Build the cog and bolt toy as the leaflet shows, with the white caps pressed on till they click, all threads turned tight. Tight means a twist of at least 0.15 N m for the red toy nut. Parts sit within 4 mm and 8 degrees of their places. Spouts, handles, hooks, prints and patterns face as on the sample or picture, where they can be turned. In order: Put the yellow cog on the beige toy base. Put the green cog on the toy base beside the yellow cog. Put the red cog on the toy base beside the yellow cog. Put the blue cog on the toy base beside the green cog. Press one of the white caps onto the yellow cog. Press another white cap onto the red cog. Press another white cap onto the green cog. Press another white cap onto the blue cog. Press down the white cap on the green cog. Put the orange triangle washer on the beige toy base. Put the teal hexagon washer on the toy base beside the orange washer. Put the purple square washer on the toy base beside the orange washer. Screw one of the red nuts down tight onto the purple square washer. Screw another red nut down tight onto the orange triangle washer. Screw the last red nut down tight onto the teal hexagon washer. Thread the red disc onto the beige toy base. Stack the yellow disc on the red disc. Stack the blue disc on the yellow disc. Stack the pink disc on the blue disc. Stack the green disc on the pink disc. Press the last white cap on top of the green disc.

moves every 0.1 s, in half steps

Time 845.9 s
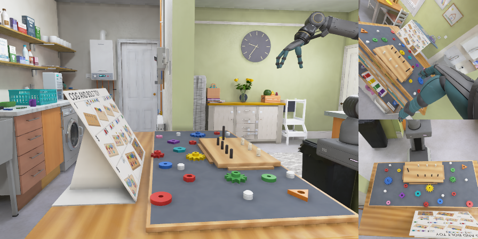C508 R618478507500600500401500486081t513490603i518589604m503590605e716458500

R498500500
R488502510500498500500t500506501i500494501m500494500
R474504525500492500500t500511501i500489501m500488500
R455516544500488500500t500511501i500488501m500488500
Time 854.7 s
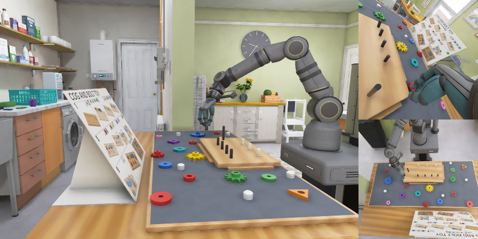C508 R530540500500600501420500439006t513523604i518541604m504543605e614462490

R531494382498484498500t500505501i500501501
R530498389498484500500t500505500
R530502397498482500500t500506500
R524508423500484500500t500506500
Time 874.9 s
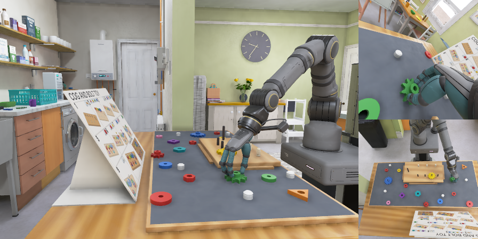C508 R537556402500600500413500451027t513519604i517558606m503558605e616468452

Rt500504500i500493500m500495500
Rt500504500i500493500m500495500
Rt500504500i500499499m500495500
Rt500499500m500495500
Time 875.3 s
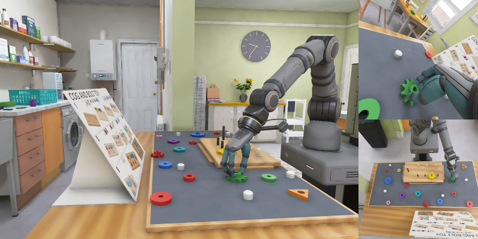C508 R537556402500600500413500451019t513522605i517554606m503553605e616468452

Rm500495500
R500496502t500504499i500495499m500500499
R499476504t500510498i500493499m500500499
R499454513
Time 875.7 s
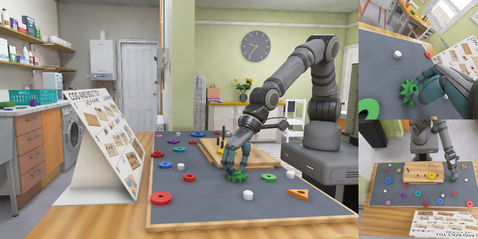C508 R537553402500600500413500451017t513522604i518553605m503552605e616468452

R497434540m500499499
R495426569t501509498i500493498m500498499e528466549
R494434600
R493448614500502498500
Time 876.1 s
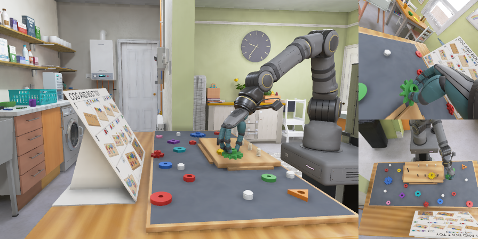C508 R536541415499600500413500451017t512523604i518553606m503552605e621462460

R496464626
R500476629
R507486630
R511494629t502508498
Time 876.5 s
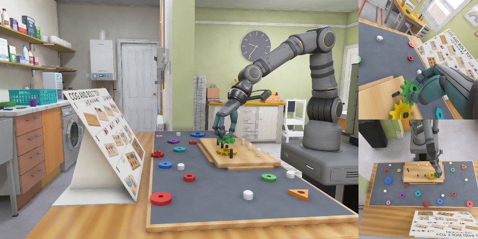C508 R536537438500600500412500452017t512523604i518553606m503552605e626458472

R512502624500502500500
R514510616
R512514588
R507516558
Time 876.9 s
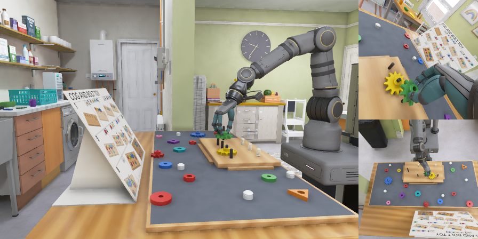C508 R539539457500600500412500453017t513523604i518553606m503551605e630456478

R503514530
R500508516
R499504506
hold
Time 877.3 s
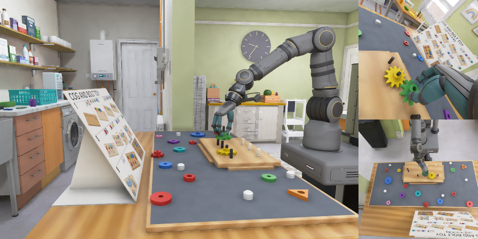C508 R539540460500600500412500453017t513523604i518553606m503551605e630456479

hold
hold
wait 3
R497506503498502500500
R495512505494504501500
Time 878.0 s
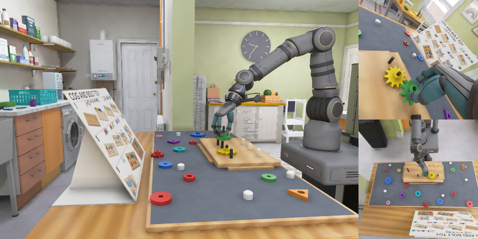C508 R539541460500600499411500454017t513523604i518553606m503551605e629456479

R495518505492504500500
R497520503492502500500
R498526502
R498534502i499492497m500499500
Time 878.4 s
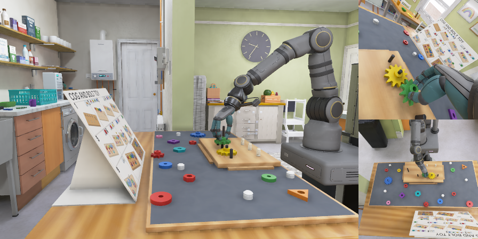C508 R539545460500600495411498455017t513523604i518553606m503551605e627457478

R498534502
R498530500
R500520500
hold
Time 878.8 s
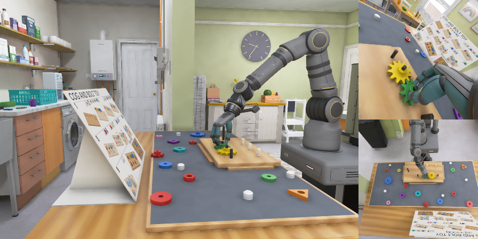C508 R538550460500600495411498455017t513522604i518552605m503551605e624458478

hold
hold
Rt501507499i500495499
Rt500502500i500498500m501500500
Rt500499500i500501500m500501500
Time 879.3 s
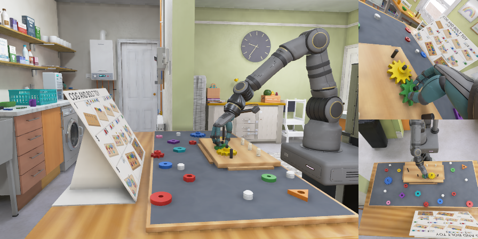C508 R538550460500600495411498455018t513522605i518553606m503551605e623458478

Rt500499500m500502500
Rt500498500i500502500m500502500
R498494502t500498500i500502500m500503500
R498478502498502500500t500495500i500507500m500507500
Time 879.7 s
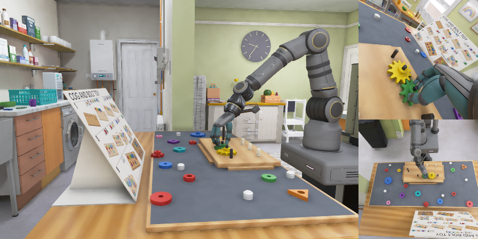C508 R538550460500600495411498455022t513520605i518555606m504554605e624458478

R492460500498504500500t500492500i500510500m500511500
R462454496500512500500t500494500i500509500m500510500
R426458492500518498500
R393470489502522498500t500499500
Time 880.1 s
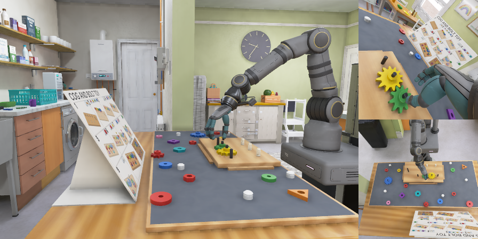C508 R533543460500600495408498460039t513513605i518565606m504565605e623458477

R378480487502522500500
R372490488502522500500e412552446
R370496486502520502500
R370502486502520502500
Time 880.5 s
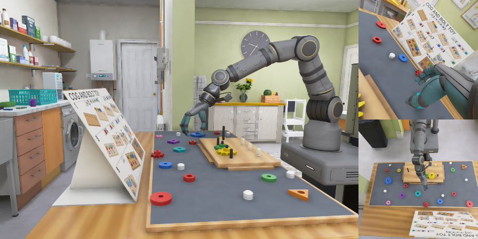C508 R510540457500600496404499473040t513513605i518565606m503566605e608466468

R370508486502520502500
R375516489502520502500
R387524489502520502500
R418530490502518502500
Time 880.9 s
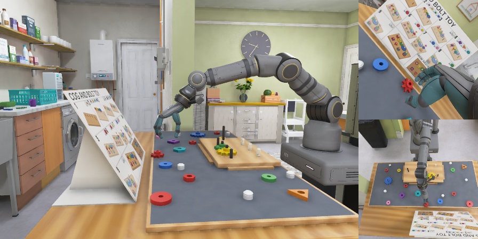C508 R487543455500600498401500485040t513513605i518565606m503566605e590485463

R450530495502516502500
R475520497502510502500
R488510501
hold
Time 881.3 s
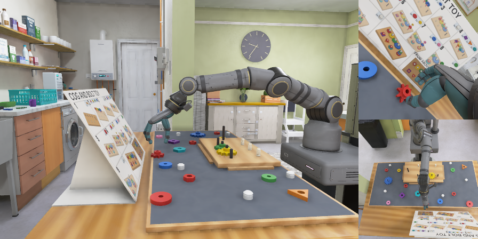C508 R481547454500600500400500493040t513513605i518565606m503566605e585496463

R498502502500500500500
hold
hold
hold
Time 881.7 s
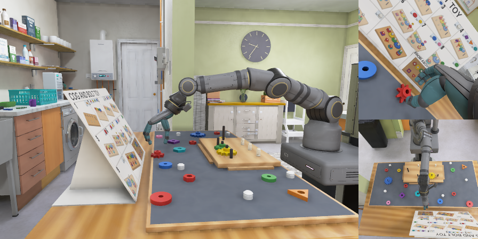C508 R480547454500600500400500493040t513513605i518565606m503566605e584496463

R502516500t500502500i500499500
R502532500t500506499i500496499m500499500
R502540500t500502500i500499500m500498500
R500534500
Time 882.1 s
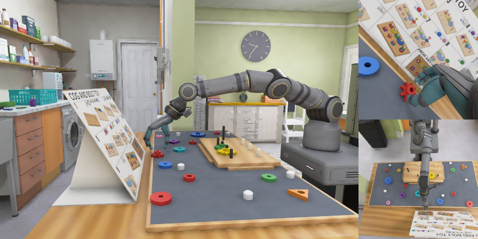C508 R481553454500600500400500493035t513516604i518563605m504564605e584497462

R500522500m500499500
R500512502t500499500
hold
hold
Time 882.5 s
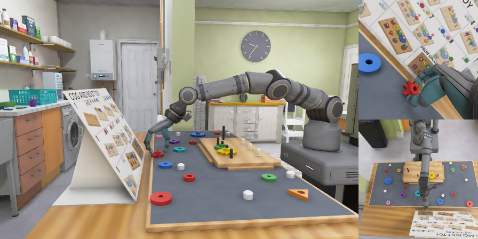C508 R481555454500600500400500493037t513515605i518564606m504564605e584498462

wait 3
R498502502t500505500i500494500m500495500
R497504503
Rt500505500i500494500m500495500
Rt500505500i500494500m500495500
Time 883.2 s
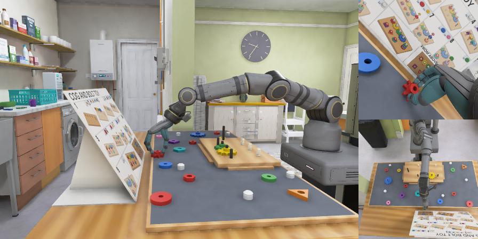C508 R480556454500600500400500493026t513520605i518558606m504559605e584498462

Rt500504500i500494500m500495500
Rt500505500i500494500m500495500
Rt500505500i500494500m500495500
Rt500500499i500499499m500495500
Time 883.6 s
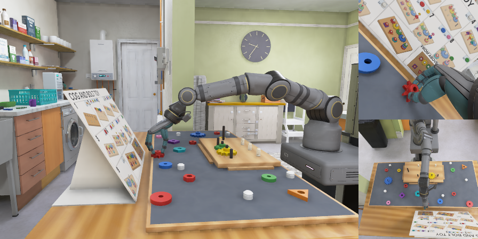C508 R480556454500600500400500493018t513522605i518553606m504553605e584498462

Rt500503499i500496499m500500499
R500496500t501508498i499494498m500500499
R504480499500502500500t501514497i499492498m500499499
R512462497t501513497m500497499
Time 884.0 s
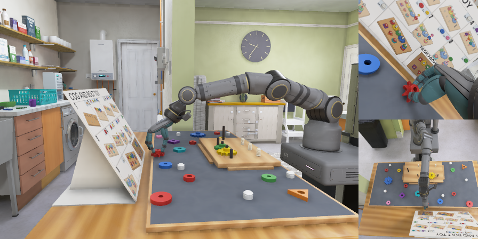C508 R480554454500600500400500493017t513524604i518552606m503553605e584498462

R537446490500506500500
R563442480500508500500i500492497
R588448472500510500500i500491497
R602458469500508500500t501512497m500496499
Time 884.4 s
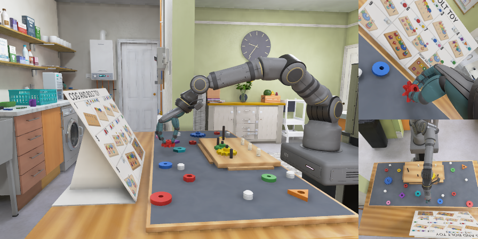C508 R492544450499600500400499498016t512524604i518552605m503553605e593485457

R607468466500508498500e596422462
R611476465502508498500e599434465
R611482465502508498500e599444474
R611486465500508498500e598452482
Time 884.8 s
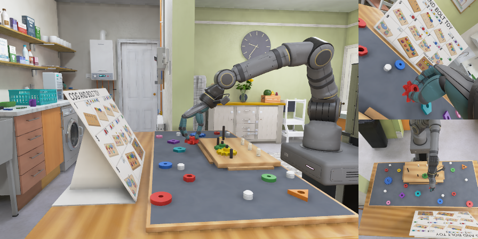C508 R512540443499600500400499503016t512524605i518552605m503553605e611471451

R611488465500508498500e598460488
R611492465500508498500
R605498466502508500500
R595504468502510500500
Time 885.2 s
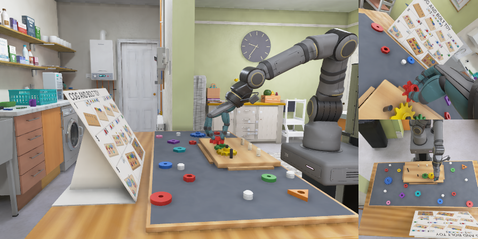C508 R532539437500600500400500507016t512524605i518552605m503553605e629465450

R570508476502508500500
R545508484500508498500
R523506493
R512504497
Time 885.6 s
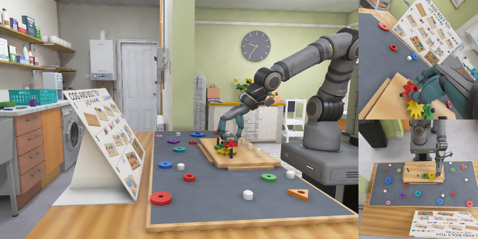C508 R540540433500600500401500512016t512524605i518552605m503553605e637464448

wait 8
R498500502
hold
hold
R498504500500498500500
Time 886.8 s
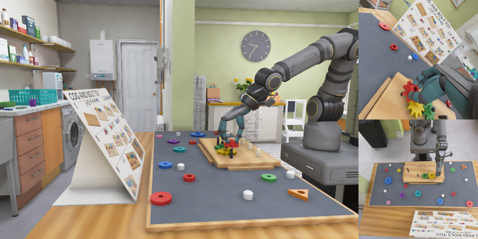C508 R540541433500600500401500512016t512524605i518552605m503553605e638464448

R498510500500496500500
R498516500
R498520500
R500528500
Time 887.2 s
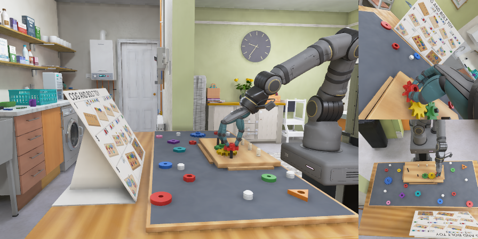C508 R540544433500600500401500510016t512524605i518552605m503553605e637464448

R498534502
R498534502
R498528502
R498518502
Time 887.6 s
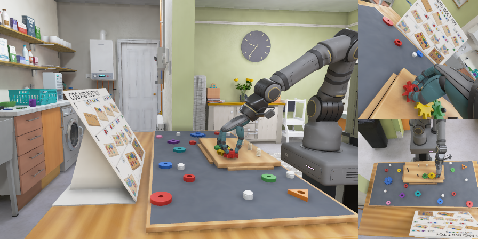C508 R540550433500600500400500510016t512524605i518552605m503553605e635466446

R498510502
hold
hold
hold
R498498502t501506499i499496499m500498499
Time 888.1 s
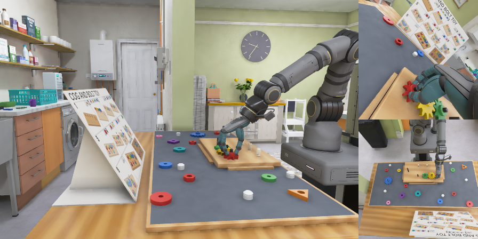C508 R540550433500600500401500510016t512524605i518552605m503553605e634466445

Rt499500500i500499500m500499500
Rt500499500i500501500m500501500
Rt500499500i500502500m500502500
Rt500499500i500502500m500503500
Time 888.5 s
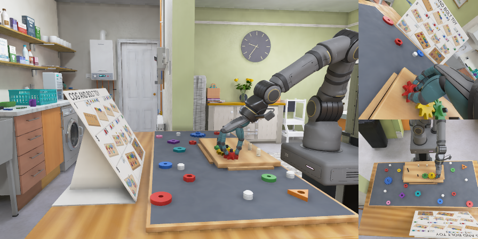C508 R540550433500600500401500510020t512521605i518554606m503554605e634466445

R498496502t500498500i500503500m500503500
R499480504t500492499i500509500m500508500
R494462510500498500500t500491500i500511500m500510500
R475460534500496500500t500494500
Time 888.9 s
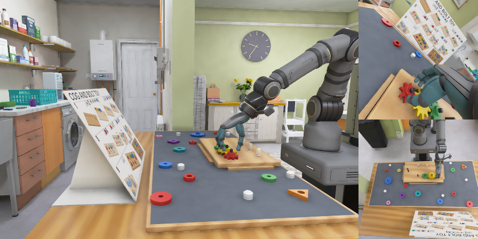C508 R540546434500600500400500509036t512514605i518563606m503563605e635465447

R455468564500494500500
R436480590
R431486602500496500500
R430488608500496500500
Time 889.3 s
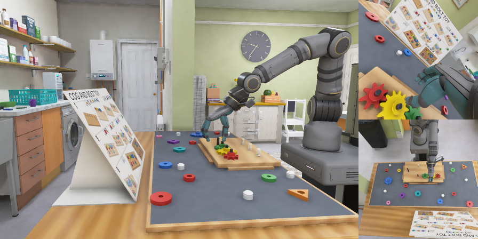C508 R529543450501600500400501506040t512513605i518565606m503566605e627462455

R433490610500496500500
R438492615500496502500
R442496616500496502500
R449498620500496500500
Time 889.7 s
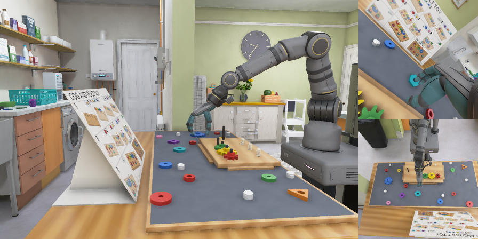C508 R518541470500600501400500503040t512513605i518565606m503566605e617463464

R458498622498496500500
R467498626498496500500
R478498628500496502500e464512549
R490500629500496502500
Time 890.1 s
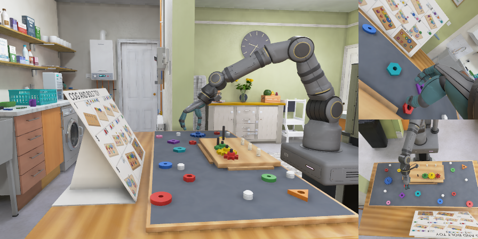C508 R512541492500600500400500501040t512513605i518565606m503566605e609465474

R500502629500496502500
R513504628500496500500
R522506626500496500500
R532508624500494500500
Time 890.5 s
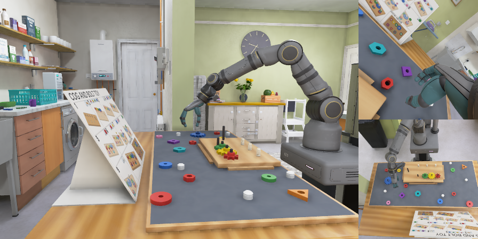C508 R514542515500600500400500498040t512513605i518565606m503566605e605466484

R539510620
R542512614502494500500
R542516603502494500500
R532518579
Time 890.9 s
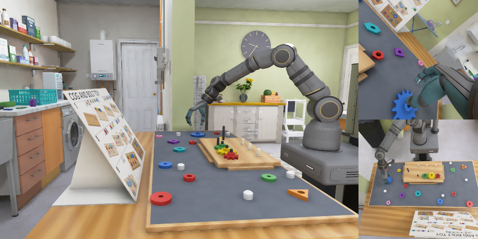C508 R522545535500600500400500494040t512513605i518565606m503566605e605468493

R522518550500496500500
R512514526
hold
hold
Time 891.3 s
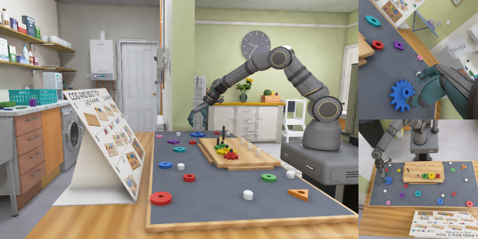C508 R524547540500600500400500493040t512513605i518565606m503566605e604470497

R500500502
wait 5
R500500498
hold
hold
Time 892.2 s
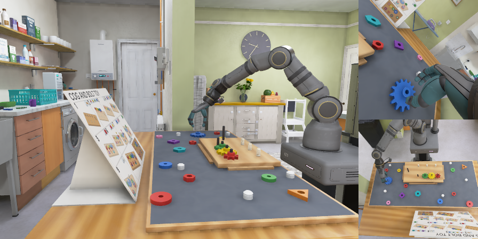C508 R524547540500600500400500493040t512513605i518565606m503566605e604470497

hold
R502516498t501502500i499499500
R501534496m500498500
R501542496e486512501
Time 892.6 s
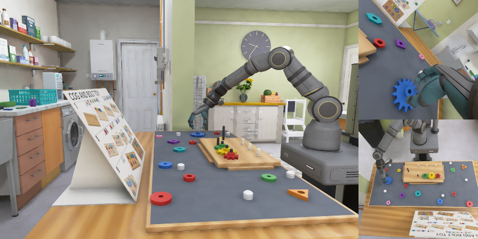C508 R524551540500600500400500493038t513514605i517565606m503565605e604470497

R500536498i500499500
R500524500
R500512500
R500506500
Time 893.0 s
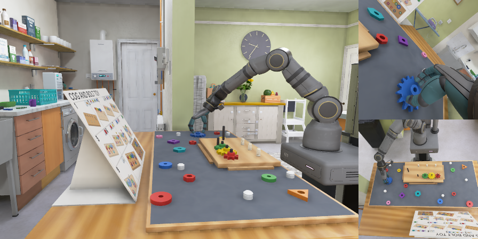C508 R524555540500600500400500493037t513515605i518564606m503564605e602472498

hold
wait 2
R500500502t500503500i500496500m500497500
R499502504t500506500i500494500m500495500
Ri500494500m500495500
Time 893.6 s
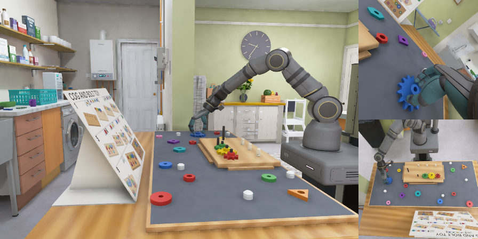C508 R524555540500600500400500493032t513517605i518561606m503561605e602472498

Rt500505500i500493500m500495500
Rt500505500i500493500m500495500
Rt500505500i500493500m500495500
Rt500505500i500493500m500495500
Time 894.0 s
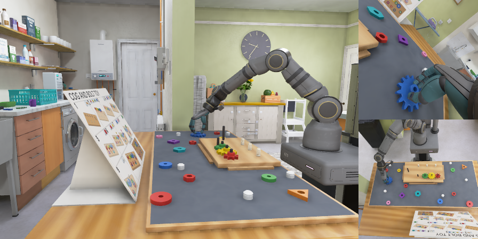C508 R524555540500600500400500493020t513522605i518554606m503555605e601472498

Rt500500499i500498499m500495500
Rt500500499m500495500
R500498500500498500500
R502482498500494500500t500509499i500493499m500500499
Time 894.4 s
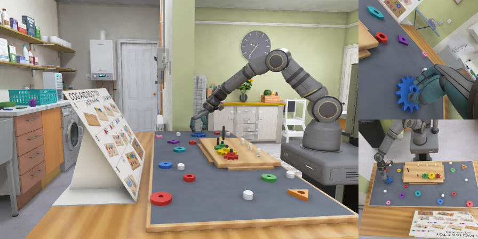C508 R524555540500600500400500493019t513520605i518553605m503551606e601472498

R502462489500488500500t501514497i500491498m501500499
R504446462500476500500
R505440431500466500500m500497499
R509446402500460500500i499491497
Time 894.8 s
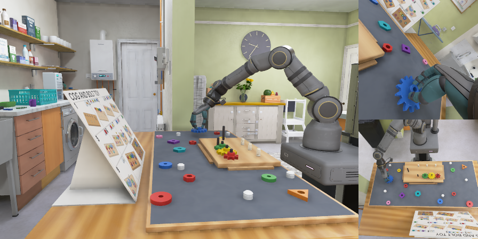C508 R525547534500600500402500480017t512523605i518552606m504552605e605469496

R513456384500460500500i499490497
R517468375500462498500t502513497m500496498
R521474374500462498500t502514496i499489496
R523480374498462498500
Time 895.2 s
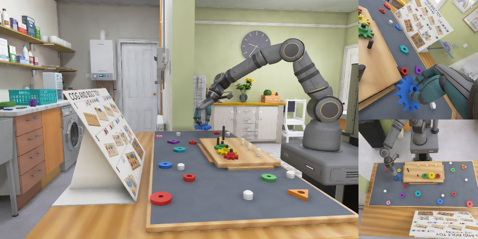C508 R528541513500600501410500457016t512523605i518552606m503551605e612463490

R527486375498464500500
R529490373498462500500
R533494376500462500500
R532500386500460498500
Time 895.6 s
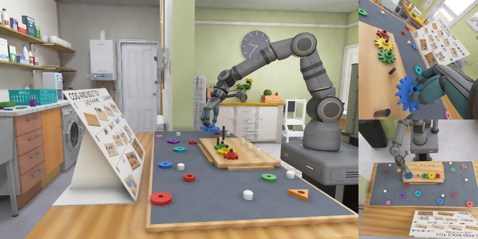C508 R534538487499600501425500434016t512523605i518552606m503551605e620459485

R529506403500462498500
R518510436500468498500
R509508465498478500500
R504506489498488500500
